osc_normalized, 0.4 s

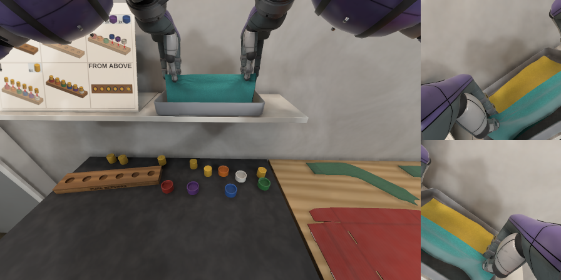R 581 -94 466, 9 0 -100, 100 0 9, 0, tips 14 33 124, 20 47 125, 4 49 125, -13 47 122. L 581 94 461, 9 0 -100, -100 0 -9, 0, tips 15 -35 123, 21 -49 125, 4 -50 124, -13 -47 121. Base. Head 0 35. Camera 173 0 535, 82 0 -57, 0 -100 0

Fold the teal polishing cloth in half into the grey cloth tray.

[0.010, -0.002, -0.022, 0.000, 0.000, 0.000, 1.00, 0.000, 0.000, 0.000, 0.000, 0.000, 0.000, 0.000, 0.000, 0.000, 0.000, 0.000, 0.000, 0.011, 0.001, -0.023, 0.000, 0.000, 0.000, 1.00, 0.000, 0.000, 0.000, 0.000, 0.000, 0.000, 0.000, 0.000, 0.000, 0.000, 0.000, 0.000, 0.000, 0.000, 0.000, 0.000, 0.000]
